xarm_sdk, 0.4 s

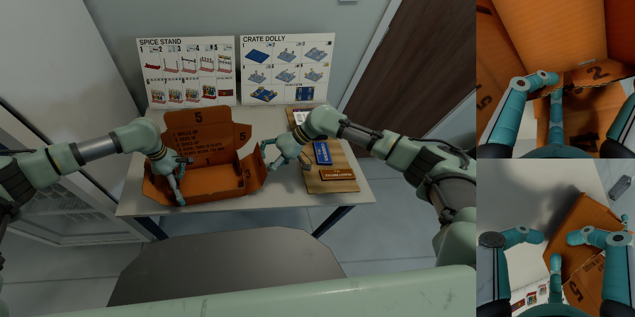R 501 -148 75, -5 62 -78, -6 78 62, 35, tips 0 -27 133, 22 12 132, -21 12 132. L 496 168 45, 2 -14 -99, -96 -28 2, 68, tips 0 113 126, 8 1 142, -6 -2 142. Base. Head -6 54. Camera 100 -9 682, 58 -6 -81, -10 -99 0
right.set_servo_cartesian([501.2, -148.1, 74.6, 141.4, -0.3, -175.5])
right.set_gripper_position(207)
right.move_thumb(0.0, -26.7, 133.0)
right.move_index(21.5, 12.2, 132.4)
right.move_middle(-21.3, 12.2, 132.0)
left.set_servo_cartesian([495.6, 168.4, 45.5, 178.8, -7.9, -73.8])
left.set_gripper_position(409)
left.move_thumb(0.0, 112.6, 125.8)
left.move_index(7.8, 1.3, 142.4)
left.move_middle(-5.7, -1.8, 141.7)
base.move(0.0, 0.0, 0.0)
head.move(-5.9, 54.0)

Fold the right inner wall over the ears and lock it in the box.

right.set_servo_cartesian([496.2, -84.6, 86.1, 133.3, 0.0, -175.9])
right.move_thumb(0.0, -25.5, 132.5)
right.move_index(22.1, 12.4, 132.6)
right.move_middle(-21.8, 12.4, 132.2)
left.set_servo_cartesian([495.7, 168.9, 44.5, 178.8, -8.0, -73.8])
left.set_gripper_position(406)
left.move_thumb(0.0, 111.6, 126.2)
left.move_index(-6.7, 1.7, 134.8)
left.move_middle(7.3, 3.0, 133.7)
